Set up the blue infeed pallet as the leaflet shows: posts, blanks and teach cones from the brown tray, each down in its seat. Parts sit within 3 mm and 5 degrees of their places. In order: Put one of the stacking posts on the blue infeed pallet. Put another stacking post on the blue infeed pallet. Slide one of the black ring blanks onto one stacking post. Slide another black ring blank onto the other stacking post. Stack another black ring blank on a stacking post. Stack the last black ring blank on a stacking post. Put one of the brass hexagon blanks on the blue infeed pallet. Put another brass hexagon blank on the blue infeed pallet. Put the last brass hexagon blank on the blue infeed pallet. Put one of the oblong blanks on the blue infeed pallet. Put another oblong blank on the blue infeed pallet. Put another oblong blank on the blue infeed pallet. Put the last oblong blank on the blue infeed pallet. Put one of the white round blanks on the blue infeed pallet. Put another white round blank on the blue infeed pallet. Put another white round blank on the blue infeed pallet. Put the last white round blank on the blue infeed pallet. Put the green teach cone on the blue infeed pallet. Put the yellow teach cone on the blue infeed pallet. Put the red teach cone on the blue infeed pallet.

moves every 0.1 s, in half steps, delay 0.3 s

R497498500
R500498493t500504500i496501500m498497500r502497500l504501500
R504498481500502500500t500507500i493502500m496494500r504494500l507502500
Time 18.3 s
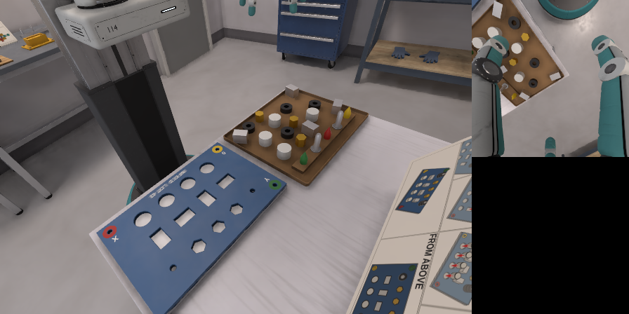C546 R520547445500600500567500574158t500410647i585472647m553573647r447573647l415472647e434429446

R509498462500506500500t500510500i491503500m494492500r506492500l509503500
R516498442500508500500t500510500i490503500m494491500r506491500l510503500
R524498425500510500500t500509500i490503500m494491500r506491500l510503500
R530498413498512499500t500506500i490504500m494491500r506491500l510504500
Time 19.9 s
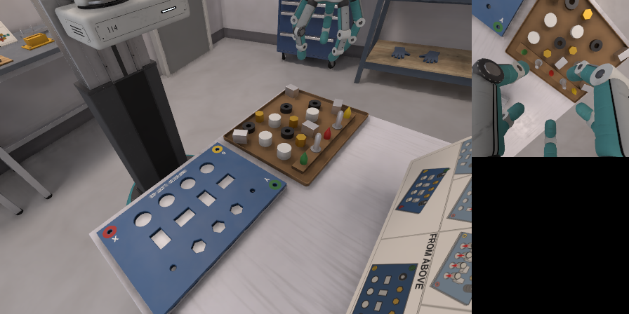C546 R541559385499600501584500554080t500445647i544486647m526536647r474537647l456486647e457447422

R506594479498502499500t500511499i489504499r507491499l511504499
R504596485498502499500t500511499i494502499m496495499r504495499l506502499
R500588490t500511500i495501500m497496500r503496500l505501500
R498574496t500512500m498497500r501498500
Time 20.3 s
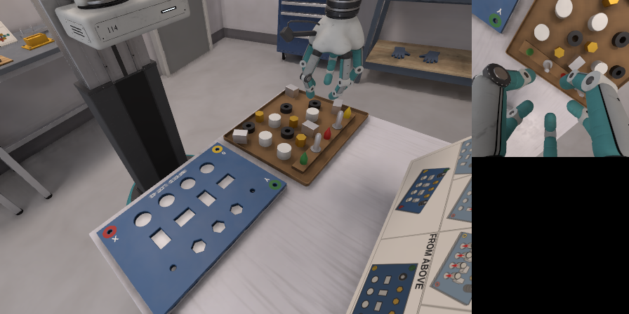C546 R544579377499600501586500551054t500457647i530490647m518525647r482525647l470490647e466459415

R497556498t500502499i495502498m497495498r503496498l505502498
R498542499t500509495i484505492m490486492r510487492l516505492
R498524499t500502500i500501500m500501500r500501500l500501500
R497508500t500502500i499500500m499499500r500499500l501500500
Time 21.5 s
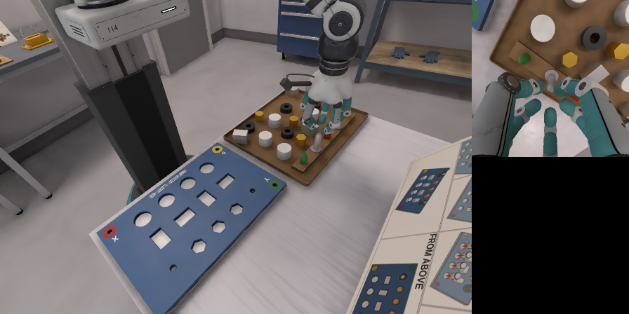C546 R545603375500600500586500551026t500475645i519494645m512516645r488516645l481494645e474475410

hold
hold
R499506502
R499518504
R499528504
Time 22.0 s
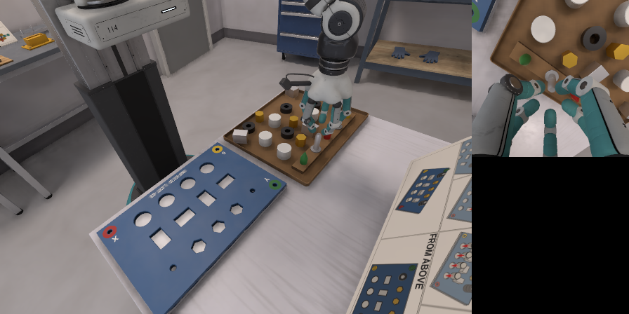C546 R545602375500600500586500551033t500475647i523493647m514520647r485520647l477493647e474475410

R499534502
R497538500
R497538500
R497530500
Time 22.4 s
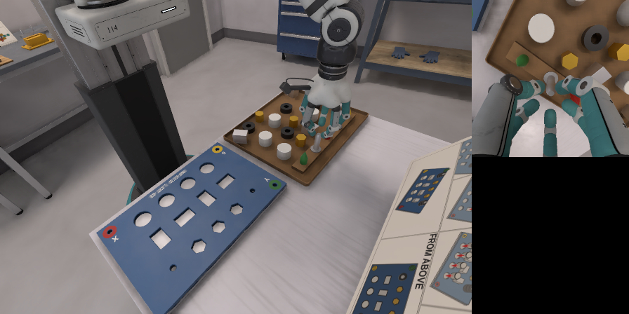C546 R545606375500600500586500551034t500475647i523493647m514520647r485520647l477493647e475478410

R497522500
R497510500
hold
hold
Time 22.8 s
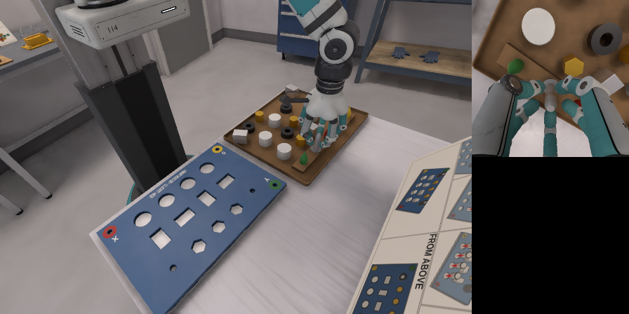C546 R545614375500600500586500551034t500475647i523493647m514520647r485520647l477493647e477484409

Rt500502500i498500500m499498500r501498500l502500500
Rt500505500i495501500m497495500r503496500l505501500
Rt500505500
Rt500505500i494502500m497495500r503496500l506502500
Rt500505500i494502500m496495500r503496500l506502500
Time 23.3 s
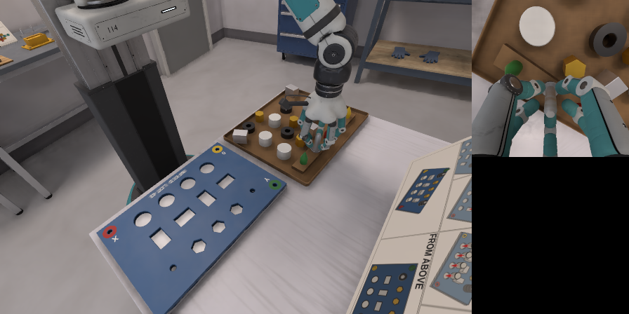C546 R545616376500600500586500551034t500475647i523493647m514520647r485520647l477493647e477485409

Rt500505500i494502500m496495500r503496500l506502500
Rt500505500i494502500m496495500r504495500l506502500
Rt500505499i494502499m496495499r504495499l506502499
Rt500505500i498501499m499499499r504495499l502501499
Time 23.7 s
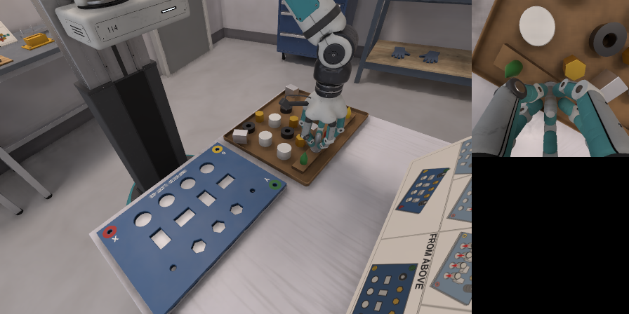C546 R545616376500600500586500551021t500481647i517494647m511515647r489515647l483494647e477485409

Rt500502499i495502497m496495497r503497498l505502497
Rt500506496i489504493m493490493r506492494l511504493
Rt500509494i484505490m489485490r509487490l517505490
R497496500t500510494i483506490m489485489r510486490l517506490
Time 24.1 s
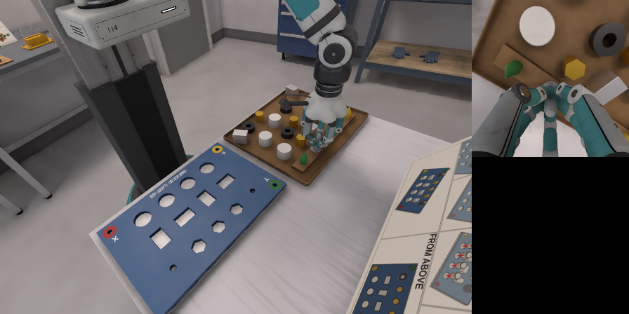C546 R545616376500600500586500551013t500486647i514495648m509512648r491512648l486495648e477485409

R497482500l517506490
R497466498r510488491
R484446491
R469432482
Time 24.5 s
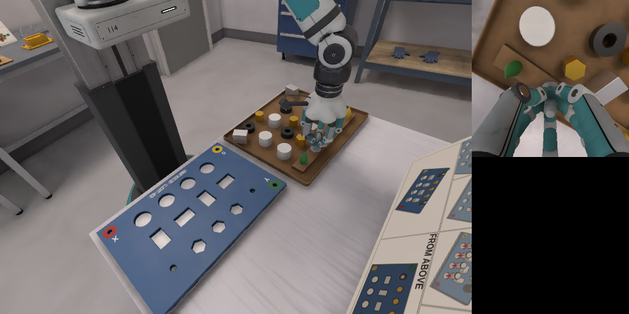C546 R545616376500600500586500551011t500487646i512496647m508511647r492511647l487495647e477485409

R448436463
R426452449500502500500
R414470441
R410482437
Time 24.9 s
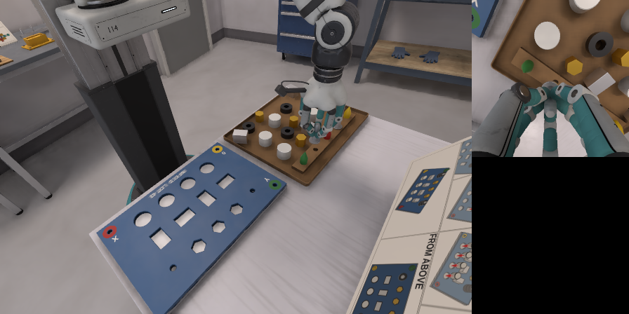C546 R541604372500600500586500551011t500487646i512496647m508511647r492511647l488495647e473476409

R408492436
R410500437
R412508437
R413518440500500500500
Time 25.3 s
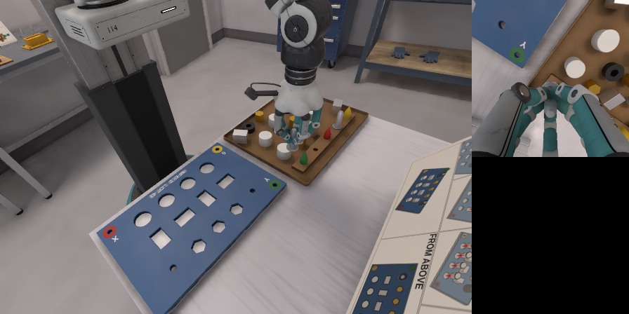C546 R522598359500600500587500550011t500487646i512496647m508511647r492511647l488495647e463465403

R424532448
R442542461
R468540479
R489530492
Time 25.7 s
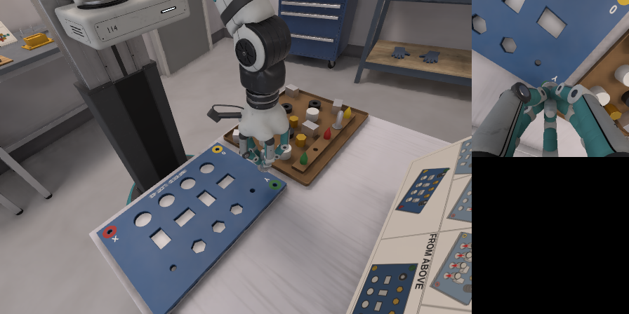C546 R503602345501600500587499550011t500487646i512496647m508511647r492511647l488495647e455463395

R497516500
hold
hold
R497498500
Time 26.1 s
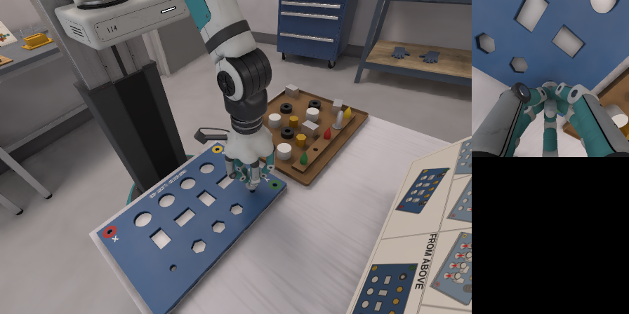C546 R498610341500600500587500550011t500487646i512496647m508511647r492511647l488495647e453468389

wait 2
R502502501
R503506500
R502508501
R499508502
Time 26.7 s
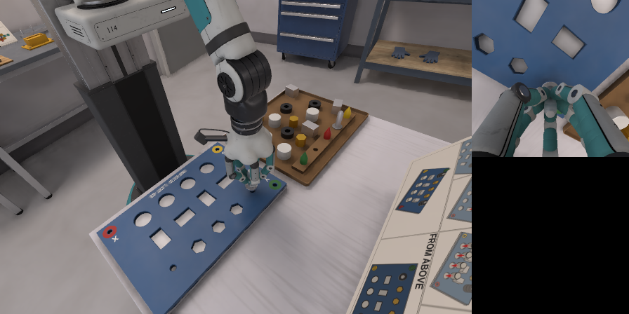C546 R497611341500600500587500550011t500487646i512496647m508511647r492511647l488495647e453469389

R497508500
R497508500
R497508500
R499508502
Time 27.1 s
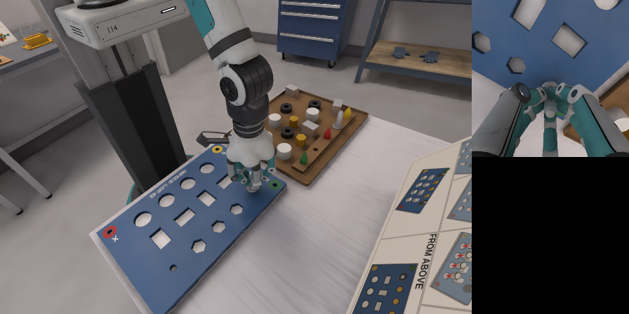C546 R498613341500600500587500550011t500487646i512496647m508511647r492511647l488495647e454470388

R500504500
R498500499
R497500500t500510494m490486490l516507490
hold
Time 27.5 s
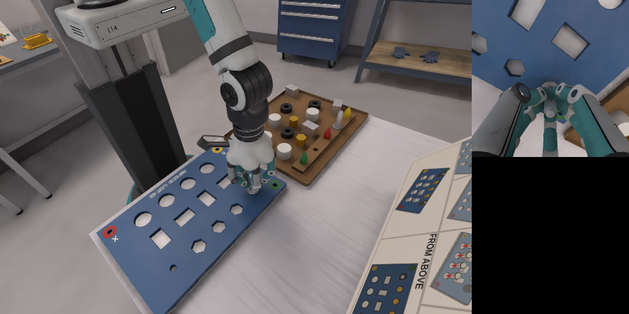C546 R498615341500600500587500550011t500487646i512496647m508511647r492511647l488495647e455472388

Rt500508496i488504493m492489493r507490494l512505493
Rt500502499i496501498m497496498r502497498l504502498
Rt500499500i501500500m500501500r500501500l500499500
Rl499500500
Rt500499500i501500500m500501500r500501500l499500500
Rt500499500m501500500r500501500
Rt500497499i503499499m502502499r498502499l497499499
Rt500494500i507498499m504505499r496505499l493498499
Rt500495500i506498499r497504499l494498499
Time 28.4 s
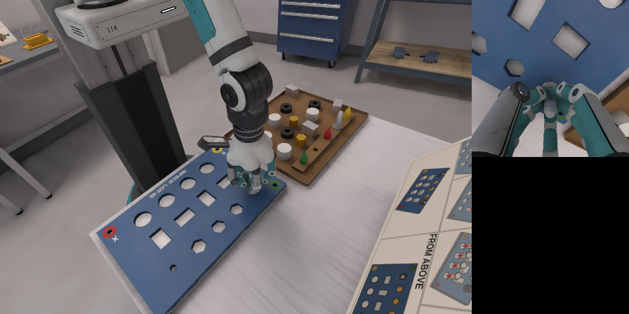C546 R498615341500600500587500550014t500485646i514495647m509512648r491513647l486495648e455472388

Ri504499500m502503500r498502500l496499500
R499496502l499500500
R499484502
R497470500
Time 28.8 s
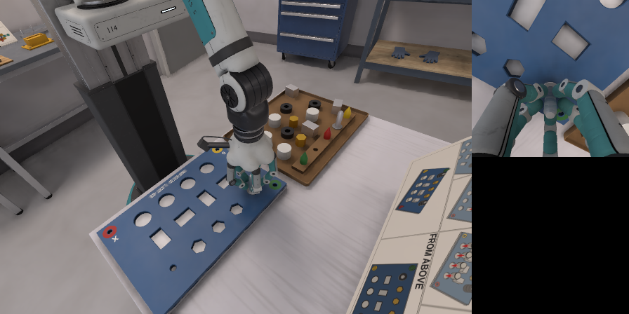C546 R498615341500600500587500550023t500480646i519494646m512516647r488516646l481494646e455472388

R497456500
R502450504
R521456518500502500500
R539468534500504500500
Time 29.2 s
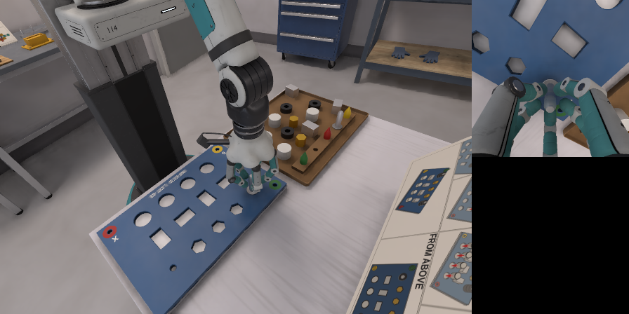C546 R498612341500600500587500550025t500479646i520493646m513517647r488516646l480493646e454470388

R559480552502506501500
R573488562502506501500
R580494567500506500500
R580496570501508498500
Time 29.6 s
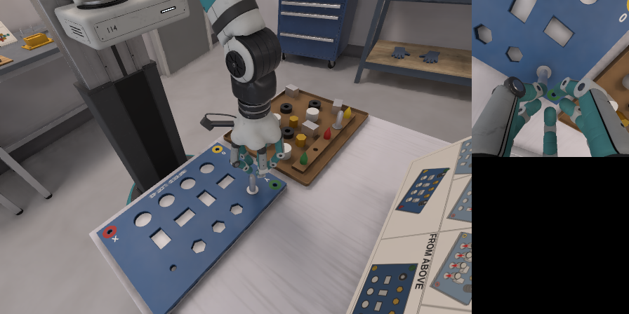C546 R503603345500600500587500548025t500479646i520493646m512517647r488516646l480493646e454464393

R580498570501508498500
R580498570500506500500
R578498569500506500500
R580498567500508497500
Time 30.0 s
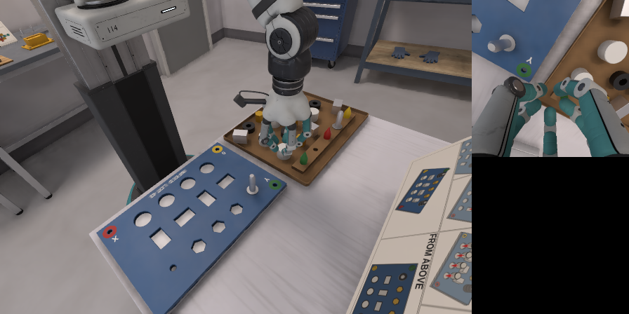C546 R520602360500600500590500544025t500479646i520493646m512517647r488516646l480493646e463466402

R580498567501508498500
R581496568501506498500
R580498570501506498500
R577500568501506498500
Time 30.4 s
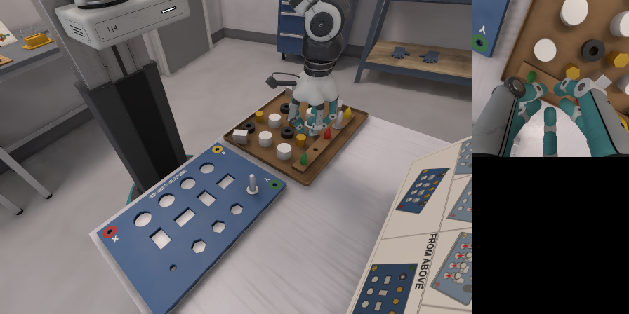C546 R539602375500600500592500538025t500479646i520493646m512517647r488516646l480493646e471471410

R572504561501506498500
R560508553500506500500
R538512536
R518514519500502497500
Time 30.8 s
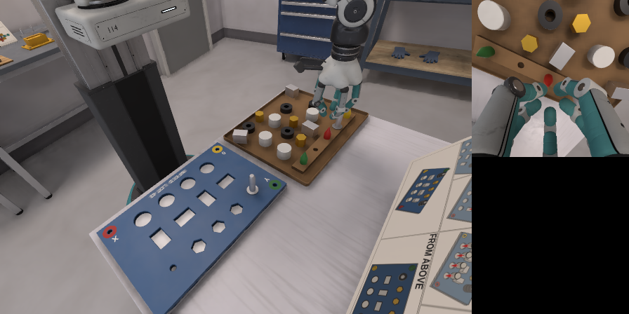C546 R555602389500600500594500534025t500479646i520493646m512517647r488516646l480493646e479479418

R505510506
hold
hold
R498506499
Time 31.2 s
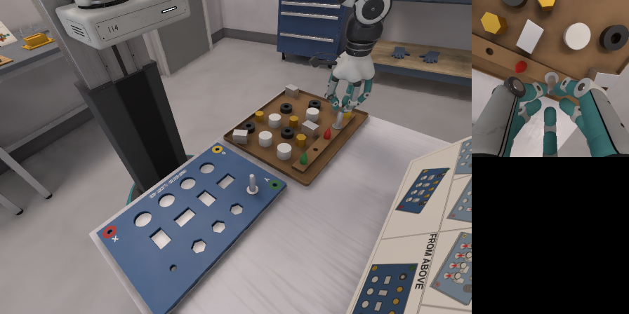C546 R567605399499600500595501531025t500479646i520494646m512517647r488516646l480493646e484488423

R498520499
R496532499
R496538499
R497532500
